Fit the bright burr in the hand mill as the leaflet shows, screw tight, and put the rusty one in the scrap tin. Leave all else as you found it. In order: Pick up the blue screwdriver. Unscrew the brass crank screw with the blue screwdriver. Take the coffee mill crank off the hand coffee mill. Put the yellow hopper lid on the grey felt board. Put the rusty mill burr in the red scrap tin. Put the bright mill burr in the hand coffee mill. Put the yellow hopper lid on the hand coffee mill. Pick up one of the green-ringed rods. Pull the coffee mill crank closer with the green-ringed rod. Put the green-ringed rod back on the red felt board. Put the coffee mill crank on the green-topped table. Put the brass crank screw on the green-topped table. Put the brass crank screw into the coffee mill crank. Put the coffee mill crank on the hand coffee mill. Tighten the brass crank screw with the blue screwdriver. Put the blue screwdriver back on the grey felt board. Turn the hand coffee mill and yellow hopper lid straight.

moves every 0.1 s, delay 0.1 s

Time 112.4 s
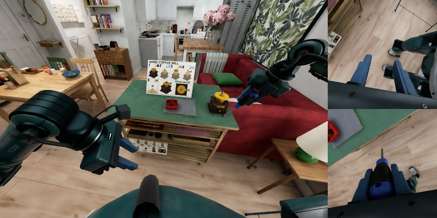C540 R586574342482594529583530453032e630537261 L479578283546588509519499402040e392572272 E494540

R513547508505527498500
R515546506505526497500
R516545503505525497500
R515544501504525497500
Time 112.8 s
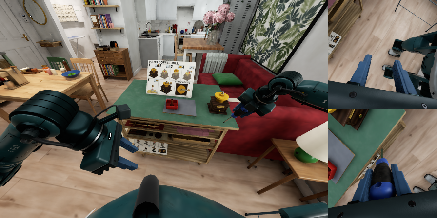C540 R592594345499592539561532427032e631540258 L479578283546588509519499402040e392572273 E494540

R515543498504525496500
R516543496504524495500
R517544494503524495500
R518545492503524495500
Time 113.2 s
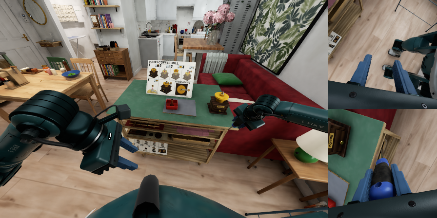C540 R599613344519589541534533412032e630544261 L479578283546588509519500402040e392572273 E494540

R519546489503524494500e494509515
R519548485502523494500e492511517
R520550482502523493500e490514519
R522554477501523492500e488520519
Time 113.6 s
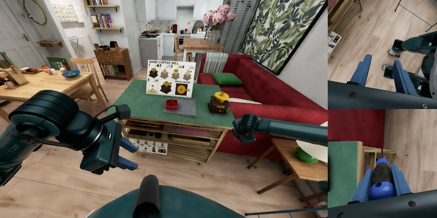C540 R607633338540585534506535406032e626549269 L479578283546588509519500402040e392572273 E494540

R523556473501522491500e485522521
R522559467500520491500e484526518
R521559461500516490500e482528517
R519559456499512490500e480532514
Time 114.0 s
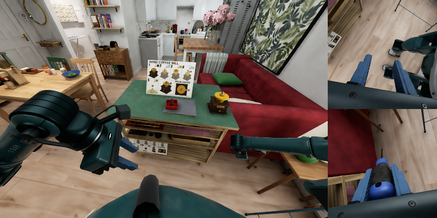C540 R616658324559578520484536408032e619560277 L479578283546588509519499402040e392572272 E494540

R515553457499507490500e480532510
R510546459498503492500e481531506
R506536464499501493500e483526504
R503528470499500495500e485522502
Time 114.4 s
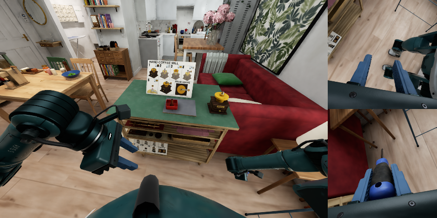C540 R621678307570570515482537409032e611573280 L479578283546588509519499402040e392572272 E494540

R501520477499500496500e488517501
R501514484499500497500e492512500
R500508490e495507500
hold
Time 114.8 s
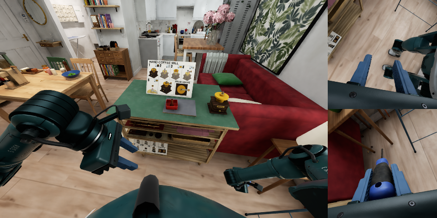C540 R622685300573567514484537408032e607578280 L479578283546588509519499402040e392572273 E494540

hold
hold
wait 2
L500500501500500499500
L500500502499501498500e500506496
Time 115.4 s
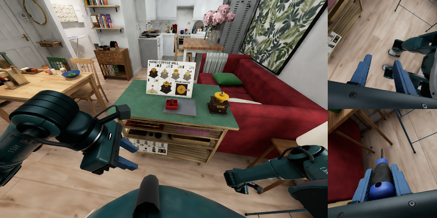C540 R622685300573567514484537408032e607578280 L479578283546588509519499402040e392572272 E494540

L501501503499502497500e501510495
L501501504499502495500e501513492
L501501506498502494500e501515490
L499502508498502493500e501518486
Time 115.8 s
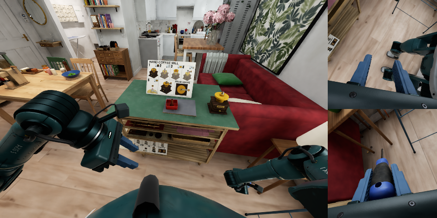C540 R622685300573567514484537408032e607578280 L479578285552585506517497401040e392577269 E494540

L498504509498502492500e501520482
L496506510498502491500e501522479
L494507511498501490500e501523476
L491510513499500490500e502523473
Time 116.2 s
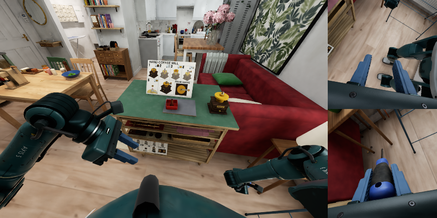C540 R622685300573567514484537408032e607578280 L478580289562579502513492401040e393586260 E494540

L487513513500499490500e502523469
R500500500 L484516513500499490500e502522466
L480519513500498490500e503520463
L476523512500496491500e503518460
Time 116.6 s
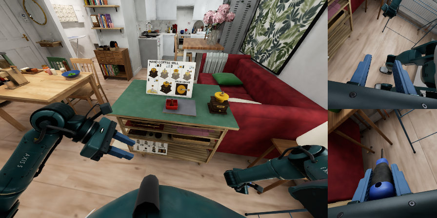C540 R622685300573567514484537408032e607578280 L472586294573568502513489401040e394595246 E494540

L471527509501495492500e503515458
L467531506501494493500e503512456
L464534502502493495500e503509455
L461536498502493497500e503505455
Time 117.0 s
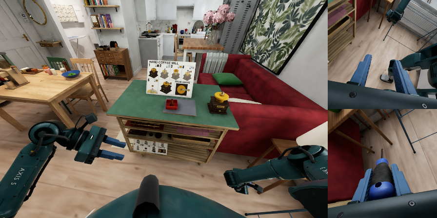C540 R622685300573567514484537408032e607579280 L459598298580559508519488402040e395601227 E494540

L459537494502493499500e503501456
L456538489502492500500e503497456
L455537484501492502500e502495456
L455535479501493503500
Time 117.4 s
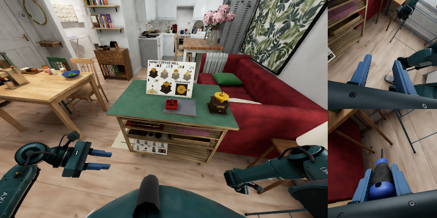C540 R622685300573567514484537408032e607579280 L442614294580557519529491405040e396600209 E494540

L456533476501494504500
L457531474501494505500
L459527472501495506500e501485467
L463523471500496507500e500484471
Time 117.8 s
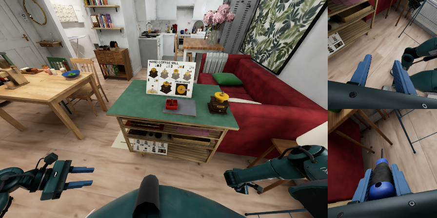C540 R622685300573567514484537408032e607578280 L423627284574561527538494408040e398595193 E494540

L466519472500496507500e500485475
L470515475500497506500e501487479
L474512477500498505500e501488483
L479509481499498505500e501490487
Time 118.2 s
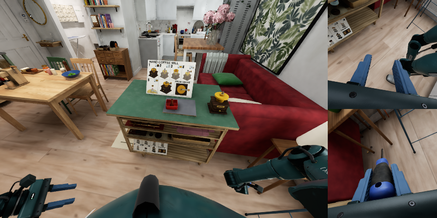C540 R622685300573567514484537408032e607578280 L409635272567567531543498410040e398590184 E494540

L484507485499499504500e500492490
L489504490500500503500e500494493
L494502494
L498501498
